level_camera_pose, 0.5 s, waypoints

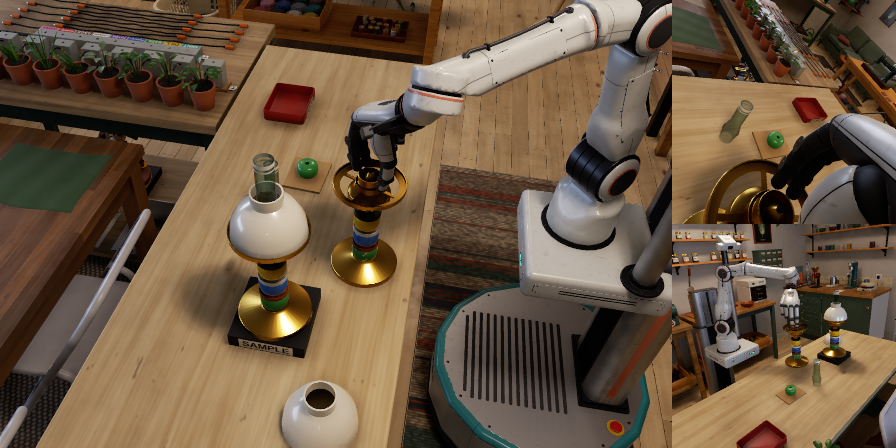R 87 783 925, 0 100 -1, -46 1 89, 54, tips 21 29 177, 34 104 178, 9 104 178, -14 57 94, -30 55 85. Base. Camera 1052, 1 71 71, 100 -2 0
R522696481500600499454501589054t500500500i500500500m500500500r500500500l500500500 B500500500

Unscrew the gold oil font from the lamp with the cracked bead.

R521696481501600500496500600041t500508500i500495500m500495500r500500499l500501500
